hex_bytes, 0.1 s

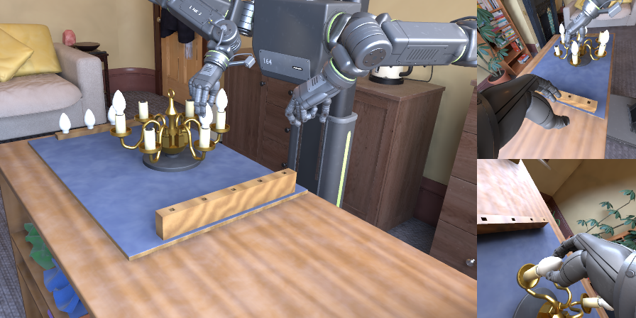R -71 326 1041, -10 99 -1, -42 -6 -91, 22, tips 12 22 104, 19 56 105, 8 56 105, -9 36 47, -19 35 42. L 160 271 849, 17 90 40, 99 -14 -9, 37, tips 12 -14 105, 20 -64 106, 5 -64 106, -9 -34 55, -18 -33 50. Base. Camera 521, 2 40 92, 100 -4 0

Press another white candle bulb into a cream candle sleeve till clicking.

80B7FC809800800800EFF8008008008008008008008008008008008008008008007FC8078018008008008A1800800800800800800800800800800800800800800800800800800
